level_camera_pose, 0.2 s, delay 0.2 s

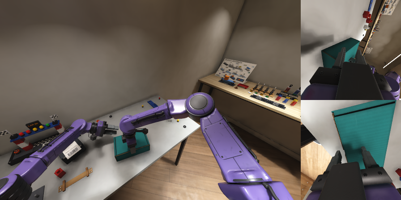R -114 598 339, -1 100 1, -33 -1 95, 64. L -241 580 444, 85 47 24, 44 -88 18, 34. Base. Camera 683, 0 58 81, 100 0 0
R472650335499600501467499595064 L440645361585547524544412518034 B500500500

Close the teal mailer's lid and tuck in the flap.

R472646335500600501467500595036 L432639351560548564530412537034
